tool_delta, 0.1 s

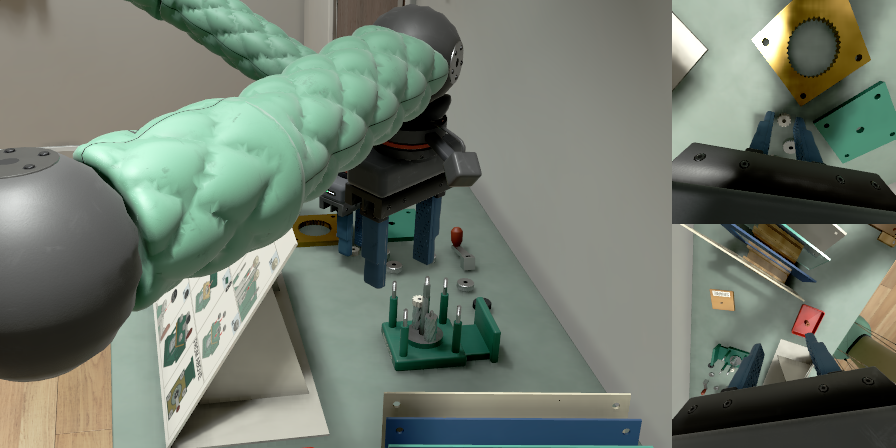R 73 532 939, 0 100 0, -72 0 -70, 58. L 45 825 1511, 0 100 0, 65 0 76, 28. Camera 845, 1 46 89, 100 -2 0

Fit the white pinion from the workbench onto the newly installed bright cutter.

R500500500 L500500505500500500500
